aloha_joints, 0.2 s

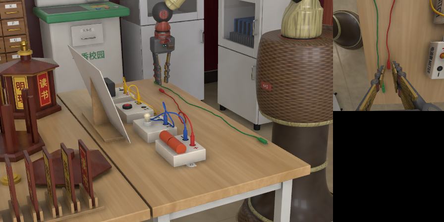R joints 24 4 83 49 -6 43 73, 545 -249 841, 0 -8 -100, 100 -4 0, 22. Torso joints 262. Camera 1400 1476 1407, -42 -84 -35, -89 46 -3
[0.414, 0.065, 1.451, 0.850, -0.113, 0.745, 1.277, 0.17, 0.262]

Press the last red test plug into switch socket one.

[0.407, 0.085, 1.452, 0.855, -0.126, 0.715, 1.312, 0.17, 0.259]
